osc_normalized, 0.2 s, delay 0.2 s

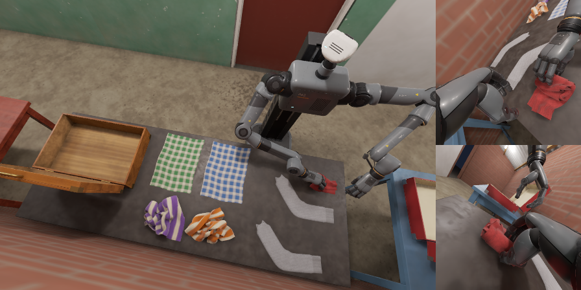R 455 171 787, 12 45 -88, 24 85 47, 33, tips 17 23 123, 26 72 125, 6 73 125, -15 72 121. L 481 310 900, 0 0 -100, -87 48 0, 40, tips 17 -18 123, 26 -75 124, 6 -75 124, -15 -75 121. Base. Camera 830 -405 1999, -39 -4 -92, -16 99 3

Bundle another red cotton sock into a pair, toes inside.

[0.004, 0.016, -0.002, 0.000, 0.000, 0.000, 0.57, 0.000, 0.017, 0.003, -0.002, -0.024, -0.002, 0.000, -0.020, -0.003, 0.002, -0.024, 0.000, 0.000, 0.000, 0.000, 0.000, 0.000, 0.000, 0.17, 0.000, 0.000, 0.000, 0.000, 0.000, 0.000, 0.000, 0.000, 0.000, 0.000, 0.000, 0.000, 0.000, 0.000, 0.000]
